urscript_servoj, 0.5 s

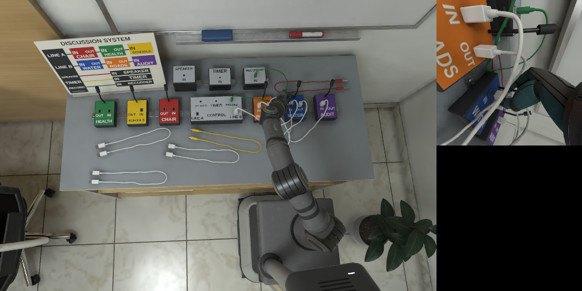R joints -49 46 -37 96 -53 32 56, 572 29 74, 0 -69 -72, 100 -2 2, 5, tips 13 25 105, 13 50 106, 6 37 54. Torso joints 473. Base. Camera 113 365 1280, 23 -2 -97, -4 -100 2
servoj([-0.8520, 0.7977, -0.6383, 1.6840, -0.9269, 0.5659, 0.9759])
rq_move(238)
set_thumb([0.013, 0.025, 0.105])
set_index([0.013, 0.050, 0.106])
set_middle([0.006, 0.037, 0.054])
set_torso([0.473])
set_base([0.000, 0.000, 0.0000])

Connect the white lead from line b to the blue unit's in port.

servoj([-0.8473, 0.8143, -0.6389, 1.6776, -0.9285, 0.5572, 0.9841])
rq_move(255)
set_thumb([0.013, 0.032, 0.103])
set_index([0.014, 0.042, 0.103])
set_base([0.000, 0.000, 0.0001])
